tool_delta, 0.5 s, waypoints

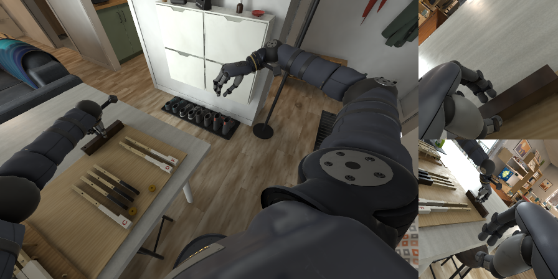R 50 368 522, -42 90 -10, -88 -43 -19, 15, tips 15 32 124, 24 61 126, 6 62 125, -10 40 66, -22 39 60. L -488 536 453, -3 100 2, 88 4 -47, 27, tips 15 -26 124, 23 -68 125, 6 -68 125, -10 -40 66, -21 -39 59. Base. Camera 1499, 0 79 62, 100 0 0

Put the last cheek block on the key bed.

R500500500500500500501t500500500i500500500m500500500r500500499l500500500 L500500502500500500480t501495500i500505500m500504500r500500500l501500500 B500500500
